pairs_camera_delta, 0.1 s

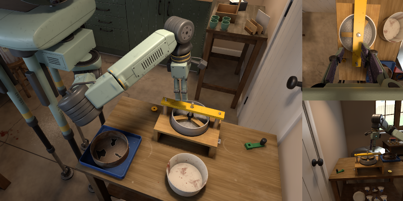R 121 -33 769, 16 73 67, -31 68 -67, 48. Base. Camera 1541, -1 -70 -71

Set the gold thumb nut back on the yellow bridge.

position x=-38 y=-27 z=+24 rotation rx=+0.5 ry=-3.0 rz=+0.2 grip=-2 | base forward=+0 left=+0 turn_left=+0.0
